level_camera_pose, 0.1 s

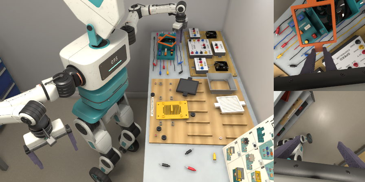R -352 763 451, 0 100 0, -84 0 -54, 128. L 248 870 1392, 2 100 2, 59 -2 81, 25. Base. Camera 993, -4 69 72, 100 6 0
R412691363500600500416500446128 L562717598502600502559498581025 B500500500

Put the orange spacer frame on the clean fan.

L563717611501600501541499591016
